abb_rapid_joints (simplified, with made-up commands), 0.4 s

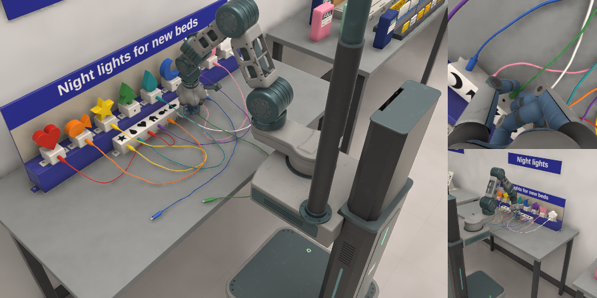R joints -3 -5 20 126 11 27 -86, 576 0 33, 14 -14 -98, 3 99 -14, 3, tips 0 -21 159, -16 0 129, 0 1 145, 22 0 96. Torso joints 576. Base. Camera -391 924 1056, 49 -56 -67, -75 -66 0
MoveAbsJ [-3.0,-4.8,19.5,125.7,10.6,27.3,-86.3], v10, fine, tool0;
g_MoveTo 2.6;
Set_thumb [0.0,-20.5,158.8];
Set_index [-15.6,0.0,128.5];
Set_middle [0.0,1.1,145.4];
Set_ring [22.4,0.0,96.4];
Set_torso [575.6];
Set_base [0.0,0.0,0.0];

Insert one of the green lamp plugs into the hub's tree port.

MoveAbsJ [-2.9,-4.8,19.7,125.4,10.6,27.0,-86.3], v10, fine, tool0;
g_MoveTo 0.0;
Set_thumb [0.0,-8.3,153.5];
Set_index [-17.2,0.0,127.1];
Set_middle [0.0,-10.7,135.9];
Set_ring [23.4,0.0,98.7];
